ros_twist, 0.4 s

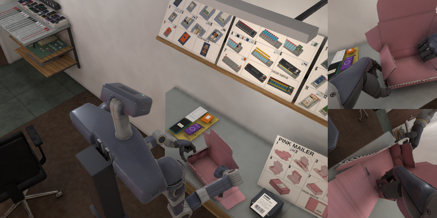R 493 -150 27, 45 0 -89, -13 99 -6, 0, tips 24 53 117, 21 63 126, 4 54 123, -12 55 122, -28 57 110. L 444 72 61, 7 -46 -89, -100 -2 -6, 37, tips 15 -11 125, 14 -83 125, 6 -43 72, -10 -40 64, -22 -39 58. Base. Camera -369 -809 1545, 44 59 -68, 78 -63 -5

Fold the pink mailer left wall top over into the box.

right_twist: {linear: {x: 0.000, y: 0.000, z: 0.000}, angular: {x: 0.00, y: 0.00, z: 0.00}}
right_gripper: {position: 0.000}
right_thumb: {thumb_x: 0.000, thumb_y: 0.000, thumb_z: 0.000}
right_index: {index_x: 0.000, index_y: 0.000, index_z: 0.000}
right_middle: {middle_x: 0.000, middle_y: 0.000, middle_z: 0.000}
right_ring: {ring_x: 0.000, ring_y: 0.000, ring_z: 0.000}
right_little: {little_x: 0.000, little_y: 0.000, little_z: 0.000}
left_twist: {linear: {x: -0.001, y: -0.001, z: 0.002}, angular: {x: 0.00, y: 0.00, z: 0.00}}
left_gripper: {position: 0.051}
left_thumb: {thumb_x: -0.003, thumb_y: 0.048, thumb_z: 0.003}
left_index: {index_x: -0.001, index_y: -0.058, index_z: 0.002}
left_middle: {middle_x: 0.000, middle_y: 0.000, middle_z: 0.009}
left_ring: {ring_x: 0.000, ring_y: 0.000, ring_z: 0.007}
left_little: {little_x: -0.003, little_y: -0.001, little_z: 0.009}
cmd_vel: {linear: {x: 0.000, y: 0.000}, angular: {z: 0.000}}
